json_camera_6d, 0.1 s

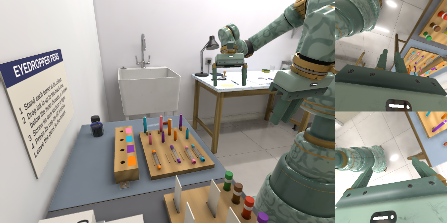R 263 -120 779, 1 100 -4, -100 1 1, 110. L 276 16 450, -7 79 61, -95 13 -28, 22. Base. Camera 367, 0 -92 -39
{"right": {"position": [0.263, -0.120, 0.779], "rotation": [-0.015, -0.038, -0.999, -1.000, 0.011, 0.015], "gripper": 0.110}, "left": {"position": [0.276, 0.016, 0.450], "rotation": [0.298, 0.600, -0.743, -0.952, 0.130, -0.277], "gripper": 0.022}, "base": [0.000, 0.000, 0.000]}

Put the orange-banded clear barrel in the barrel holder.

{"right": {"position": [0.262, -0.120, 0.779], "rotation": [-0.015, -0.038, -0.999, -1.000, 0.011, 0.015], "gripper": 0.110}, "left": {"position": [0.275, 0.016, 0.450], "rotation": [0.298, 0.600, -0.743, -0.952, 0.130, -0.277], "gripper": 0.022}, "base": [0.006, 0.001, 0.005]}
